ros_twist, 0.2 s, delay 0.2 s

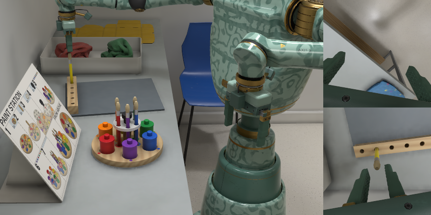R 472 -624 204, 1 0 -100, 28 96 1, 28. L 409 370 272, 1 0 -100, 0 100 0, 110. Base. Camera 1136 1109 843, -49 -75 -45, -84 54 1

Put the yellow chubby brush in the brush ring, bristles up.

right_twist: {linear: {x: 0.001, y: 0.000, z: -0.108}, angular: {x: 0.00, y: 0.00, z: 0.00}}
right_gripper: {position: 0.028}
left_twist: {linear: {x: 0.000, y: 0.000, z: 0.000}, angular: {x: 0.00, y: 0.00, z: 0.00}}
left_gripper: {position: 0.110}
cmd_vel: {linear: {x: 0.000, y: 0.000}, angular: {z: 0.00}}
